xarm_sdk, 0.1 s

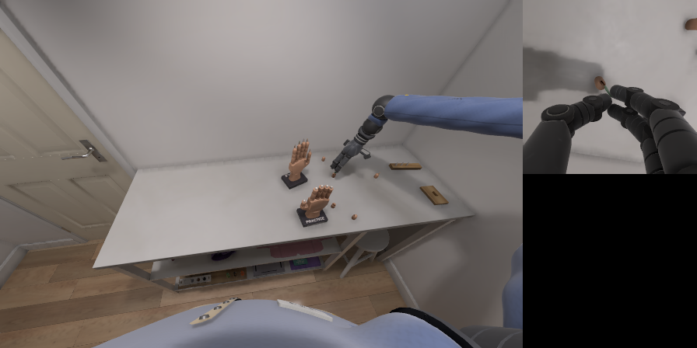R 806 -385 927, -7 31 -95, -67 69 27, 0, tips 0 -9 176, 15 9 178, -15 7 178. Base. Camera 137 -5 1610, 66 3 -75, 4 -100 -1
arm.set_servo_cartesian([806.3, -384.9, 926.5, 163.9, 9.4, -138.2])
arm.set_gripper_position(0)
arm.move_thumb(0.0, -8.6, 176.4)
arm.move_index(15.2, 9.4, 177.6)
arm.move_middle(-15.2, 7.2, 177.7)
base.move(0.0, 0.0, 0.0)

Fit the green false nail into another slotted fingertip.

arm.set_servo_cartesian([805.4, -384.8, 922.7, 163.9, 9.6, -138.4])
arm.move_thumb(0.0, -7.4, 176.0)
arm.move_index(15.2, 8.0, 177.2)
arm.move_middle(-15.2, 7.6, 178.1)
